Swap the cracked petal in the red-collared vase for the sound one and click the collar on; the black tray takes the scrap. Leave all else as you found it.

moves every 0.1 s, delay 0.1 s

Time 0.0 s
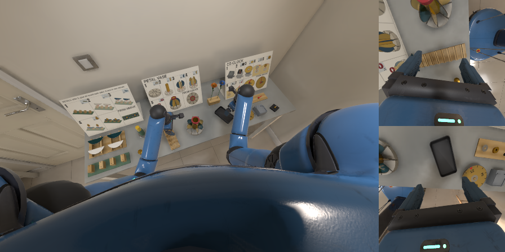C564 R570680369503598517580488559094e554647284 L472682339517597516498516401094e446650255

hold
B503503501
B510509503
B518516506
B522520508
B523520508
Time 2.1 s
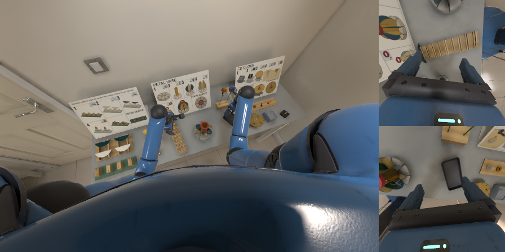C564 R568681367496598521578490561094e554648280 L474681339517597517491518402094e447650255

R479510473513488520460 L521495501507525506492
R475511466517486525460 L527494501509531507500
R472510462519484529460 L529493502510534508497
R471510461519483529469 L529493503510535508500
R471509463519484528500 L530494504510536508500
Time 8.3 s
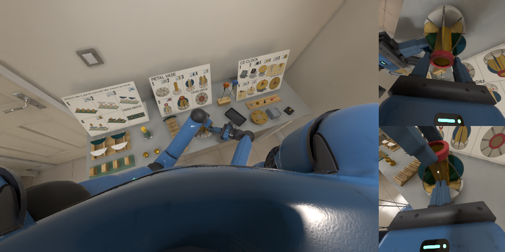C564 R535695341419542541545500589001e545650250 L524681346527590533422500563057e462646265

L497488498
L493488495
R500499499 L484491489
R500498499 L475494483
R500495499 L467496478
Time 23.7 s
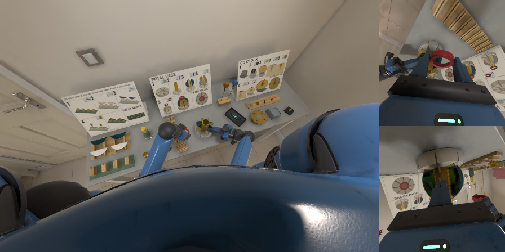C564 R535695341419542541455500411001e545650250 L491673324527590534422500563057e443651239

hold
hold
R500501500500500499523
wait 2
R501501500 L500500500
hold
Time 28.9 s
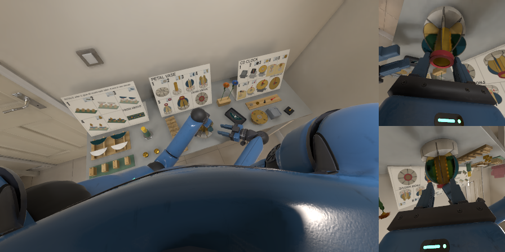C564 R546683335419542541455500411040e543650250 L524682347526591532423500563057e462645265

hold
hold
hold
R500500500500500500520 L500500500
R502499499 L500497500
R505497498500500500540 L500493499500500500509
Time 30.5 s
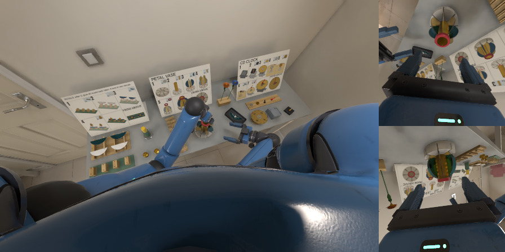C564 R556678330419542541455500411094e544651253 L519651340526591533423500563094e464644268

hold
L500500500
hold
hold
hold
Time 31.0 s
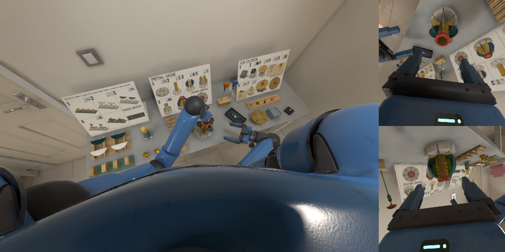C564 R556678330419542541455500411094e544651253 L518651339526591532423500563094e464644268

hold
hold
hold
hold
hold
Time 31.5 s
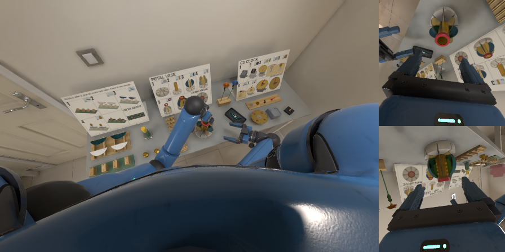C564 R556678330419542541455500411094e544651253 L518651339526591532423500563094e464644268

done
